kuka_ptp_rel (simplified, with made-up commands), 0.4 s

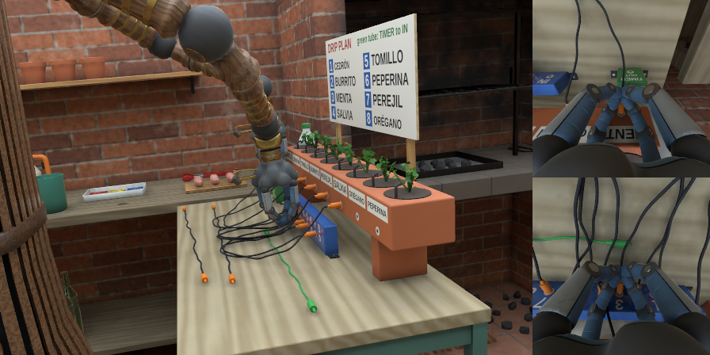R joints 13 60 -113 70 60 -59 25, 645 32 35, 9 0 -100, 67 74 6, 1, tips 0 -9 176, 9 1 176, 0 11 176, -10 -2 176. L joints 55 69 -114 84 66 -62 -6, 695 360 129, 9 0 -100, -70 71 -6, 4, tips 0 13 178, 10 1 176, 2 -11 177, -10 2 176. Torso joints 644. Base. Camera 402 -1271 434, 15 97 -20, 98 -17 -9

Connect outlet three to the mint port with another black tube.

R: PTP_REL {A1 0.39, A2 0.73, A3 -1.63, A4 1.93, A5 -4.05, A6 1.10, A7 4.95}
R: GRIP(0.0)
L: PTP_REL {A1 1.10, A2 -0.05, A3 -0.83, A4 1.60, A5 -3.78, A6 3.04, A7 2.82}
L: GRIP(0.2)
L: SET_thumb({thumb_x 0.0, thumb_y -9.3, thumb_z -7.5})
L: SET_index({index_x -13.6, index_y 0.4, index_z -11.5})
L: SET_middle({middle_x 0.3, middle_y 12.9, middle_z -11.6})
L: SET_ring({ring_x 13.7, ring_y 0.5, ring_z -11.6})
